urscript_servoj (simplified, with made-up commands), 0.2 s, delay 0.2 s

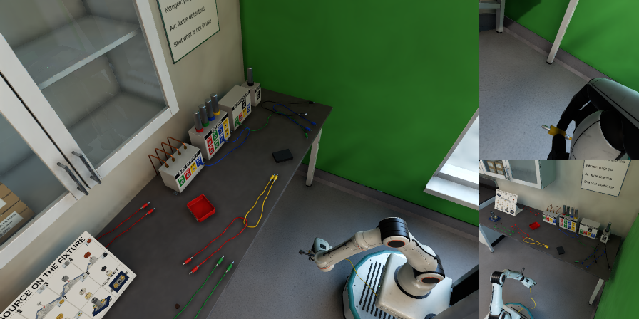R joints -21 33 120 -74 54 144, 561 39 373, 19 2 -98, 11 -99 0, 0, tips 25 54 153, 26 82 155, 9 64 89, -14 61 80, -31 59 72. Torso joints 108. Base. Camera 451 836 2049, 39 -55 -73, -86 -51 -7
servoj([-0.3721, 0.5755, 2.0927, -1.2835, 0.9361, 2.5194])
rq_move(255)
set_thumb([0.025, 0.054, 0.153])
set_index([0.026, 0.082, 0.155])
set_middle([0.009, 0.064, 0.089])
set_ring([-0.014, 0.061, 0.080])
set_little([-0.031, 0.059, 0.072])
set_torso([0.108])
set_base([0.000, 0.000, 0.0000])

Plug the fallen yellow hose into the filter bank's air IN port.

servoj([-0.3983, 0.2914, 2.1322, -1.1889, 1.1029, 2.2745])
set_thumb([0.029, 0.082, 0.136])
set_index([0.032, 0.055, 0.137])
set_ring([-0.014, 0.062, 0.080])
